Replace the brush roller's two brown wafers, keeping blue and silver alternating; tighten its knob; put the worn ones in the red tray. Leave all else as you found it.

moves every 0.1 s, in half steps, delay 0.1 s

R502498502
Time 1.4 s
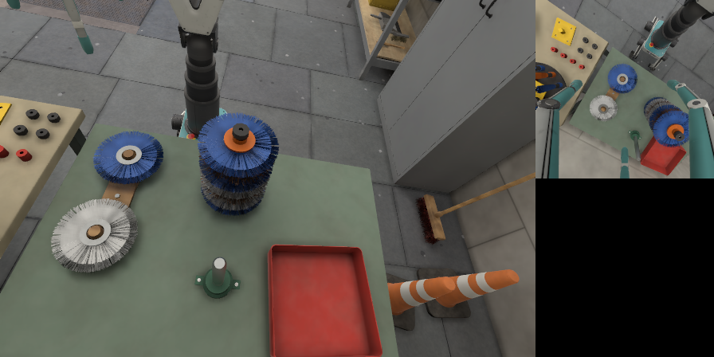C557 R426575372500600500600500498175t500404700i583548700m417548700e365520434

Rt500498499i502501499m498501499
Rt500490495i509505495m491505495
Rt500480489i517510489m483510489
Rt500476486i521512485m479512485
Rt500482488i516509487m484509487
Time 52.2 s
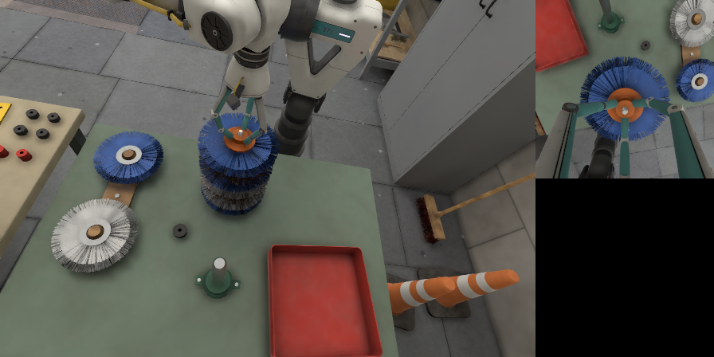C557 R503623355500600500431500572029t500479699i518511699m482510699e424560394

R502460502
R504442502
R498432500
R490430497
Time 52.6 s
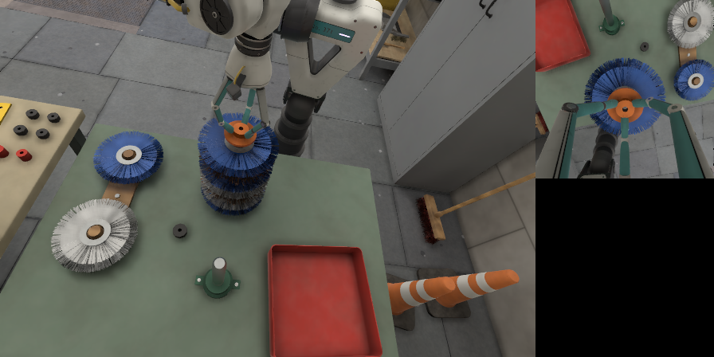C557 R503616355500600500431500572029t500479699i518511699m482510699e425558394

R474442495
R454464490
R433488485e469518551
R411510477
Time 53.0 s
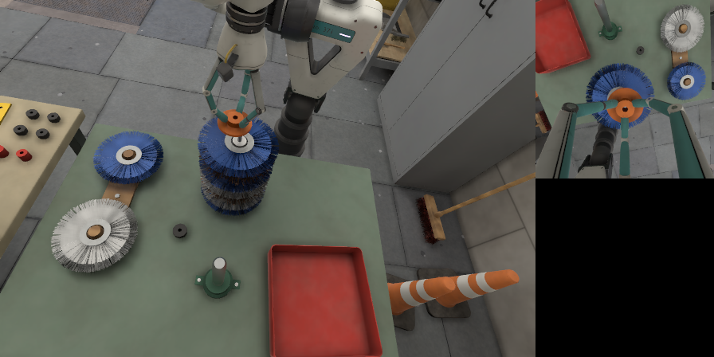C557 R498608354500600500431500572029t500479699i518511699m482510699e424556396

R393528473
R381544470
R381562470
R391580474
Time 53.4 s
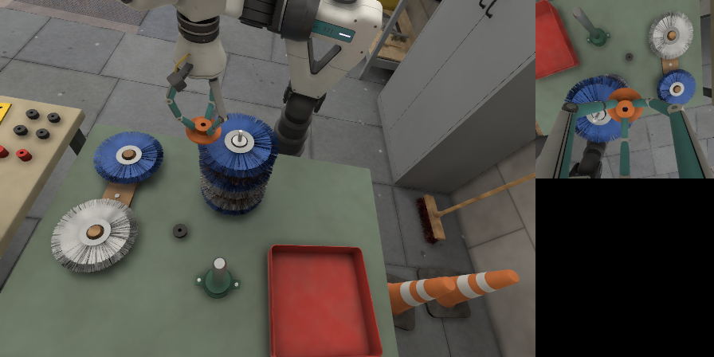C557 R480613349500600500431500572029t500479699i518511699m482510699e418563406

R413600480
R437620485i485490494m515493495e479548549
R456634490
R466644492
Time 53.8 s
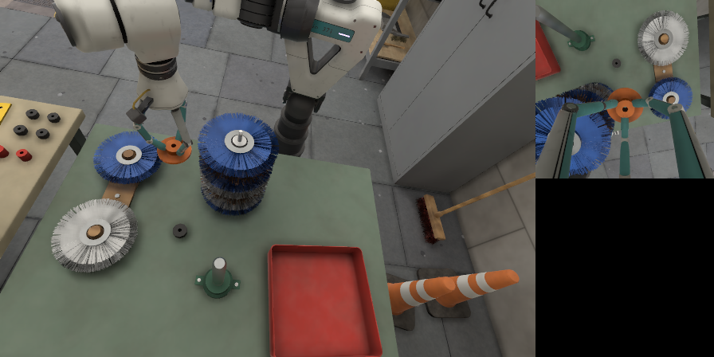C557 R465630345500600500431500572029t500479699i518511699m482511699e414572415

R472648495
R472650495
R474650495
R474650495e498538504
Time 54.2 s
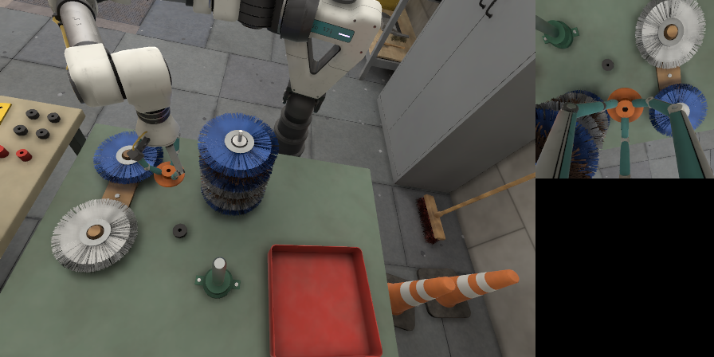C557 R460655344500600500431500572029t500479699i518511699m482511699e412580418

R476644495
R480634497
R486612499
R492584500
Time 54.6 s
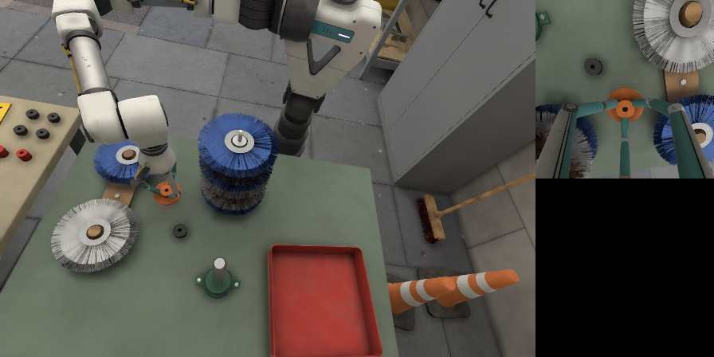C557 R456680343500600501431500573029t500479699i518511699m482511699e412586417

R498552502
hold
R504508502
hold
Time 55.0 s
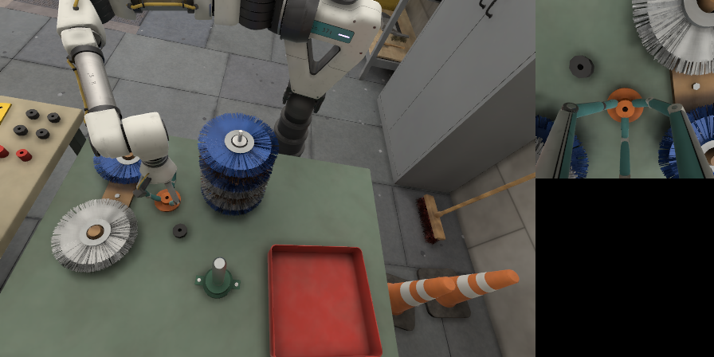C557 R455689343500600500431500572029t500479699i518511699m482511699e412589416

hold
R502496500
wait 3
R502494500
hold
hold
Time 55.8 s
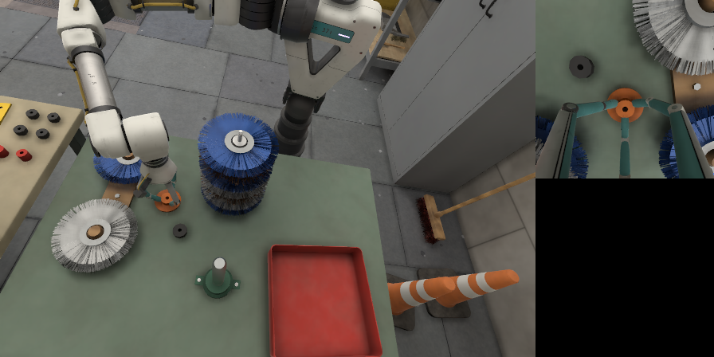C557 R455689343500600500431500572029t500479699i518511699m482511699e412589416

hold
R502498502t500507498i488493496m512495496
R502500502t500502499i496498499m504498499
Rt500499500i501500500m499500500
R502496502t500499500i501501500m499501500
R502468502t500498500i501501500m498501500
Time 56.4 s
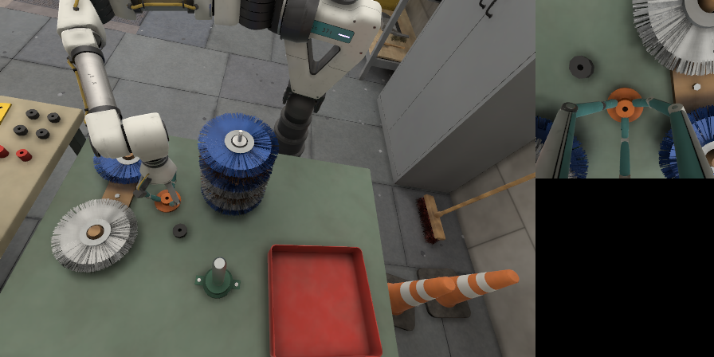C557 R455689343500600500431500572031t500478699i519511699m482511699e412589416

R504434500t500498500i502501500m498501500
R506400502t500494500i505503500m495503500
R512380505t500489500i510505500m490506500e497470518
R520362505t500485500i513507500m486508500e497462516
